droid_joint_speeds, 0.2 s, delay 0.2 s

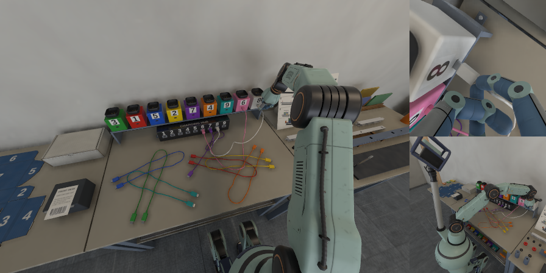R joints 29 41 56 18 57 140, 630 -295 146, 34 1 -94, -94 -7 -34, 11, tips 0 28 102, 7 2 145, -6 2 145. Torso joints 146. Base. Camera 59 192 644, 64 -16 -75, -24 -97 0

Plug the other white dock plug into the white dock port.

[-0.02, 0.10, -0.20, -0.03, 0.09, 0.06, 1.00, 0.000, 0.000, 0.000, 0.000, 0.000, 0.000, 0.000, 0.000, 0.000, 0.000, 0.000, 0.000, 0.00]
